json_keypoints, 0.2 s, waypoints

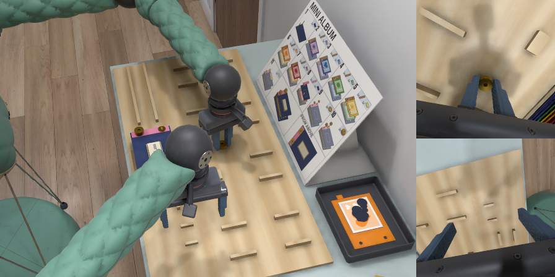R 503 -620 132, 0 0 -100, -99 17 0, 110. L 682 -363 27, 0 0 -100, -99 -10 0, 23. Camera 290 -1255 1065, 25 64 -72, 92 -39 -2
{"right": {"points": [503.1, -620.7, 251.7, 567.1, -631.3, 131.6, 439.0, -609.5, 131.7]}, "left": {"points": [682.7, -363.2, 146.6, 660.7, -365.3, 26.7, 703.9, -360.8, 26.5]}}

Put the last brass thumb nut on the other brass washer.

{"right": {"points": [502.9, -620.6, 251.7, 567.1, -631.2, 131.7, 438.9, -609.7, 131.6]}, "left": {"points": [681.2, -362.7, 196.3, 672.9, -367.9, 76.2, 690.0, -356.8, 76.3]}}
